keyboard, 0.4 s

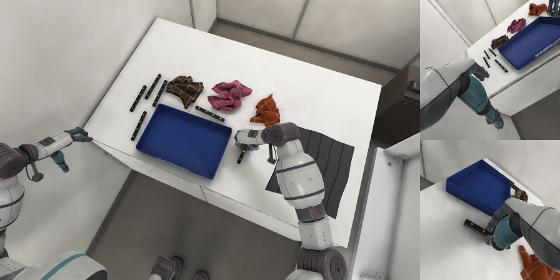R 117 1009 352, 0 100 0, -90 -1 43, 9, tips 21 41 153, 29 70 154, 6 71 154. L -560 861 284, 0 100 0, -45 0 -89, 119, tips 21 13 152, 30 -130 154, 6 -130 154. Base. Camera 1847, -4 93 36, 100 4 0

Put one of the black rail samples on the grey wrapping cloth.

R> d3 r29 s1 x9
